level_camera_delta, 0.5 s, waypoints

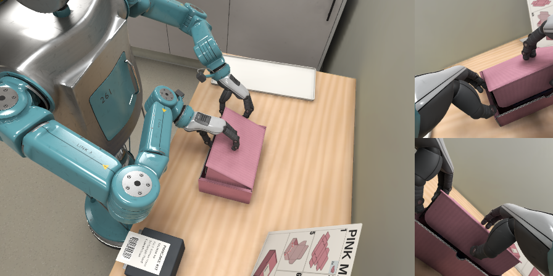R 42 729 504, 35 93 -11, 90 -36 -25, 58, tips 15 11 124, 21 84 125, 4 84 125. L 83 755 632, -9 93 -36, -98 -2 19, 45, tips 15 -17 124, 21 -77 125, 4 -77 125. Base. Camera 848, 0 81 58, 100 0 0

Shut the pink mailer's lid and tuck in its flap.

R491519499505491521488t501503501i500500500 L499512500501500499502t495502501i500501500m500500500
